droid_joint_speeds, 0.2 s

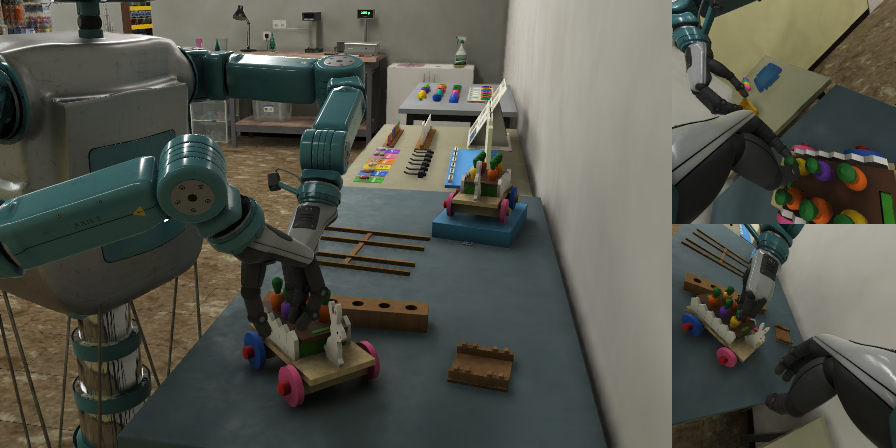R joints 65 43 -49 86 86 -76 -31, 540 -210 1043, 0 1 -100, 45 90 1, 30, tips 15 25 124, 24 69 125, 6 69 125. L joints 95 18 -104 91 90 -40 -3, 465 -43 988, 1 2 -100, -26 97 1, 5, tips 15 -32 124, 16 -58 125, 7 -44 63. Torso joints 363. Base. Camera 930 -806 1403, -45 84 -32, 88 47 0

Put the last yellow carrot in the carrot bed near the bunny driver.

[0.00, 0.00, 0.00, 0.00, 0.00, 0.00, 0.00, 0.69, 0.000, 0.000, 0.000, 0.000, 0.000, 0.000, 0.000, 0.000, 0.000, -0.01, -0.01, 0.00, -0.01, 0.00, 0.00, -0.01, 1.00, 0.001, 0.022, 0.008, 0.000, -0.023, 0.009, 0.000, -0.005, 0.001, 0.000, 0.000, 0.000, 0.00]
